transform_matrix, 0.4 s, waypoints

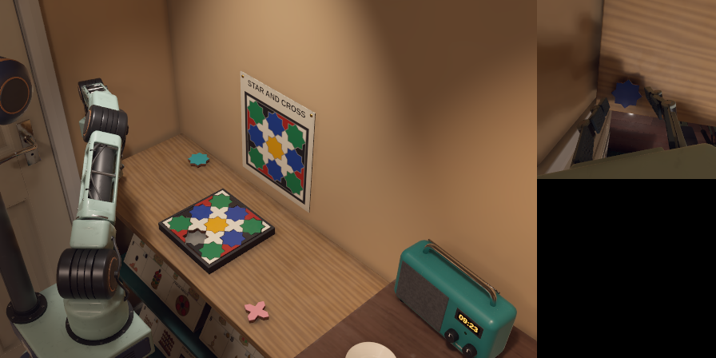R 366 568 51, 0 1 -100, 43 -90 -1, 78. Base. Camera -295 -927 1241, 52 58 -62, 75 -67 0
matrix: 0.904 0.427 -0.003 0.366 0.427 -0.904 0.006 0.568 0.000 -0.006 -1.000 0.051; gripper: 0.078
base: 0.000 0.000 0.000

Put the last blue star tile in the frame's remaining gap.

matrix: 0.901 0.433 -0.003 0.365 0.433 -0.901 0.005 0.568 -0.001 -0.006 -1.000 0.029
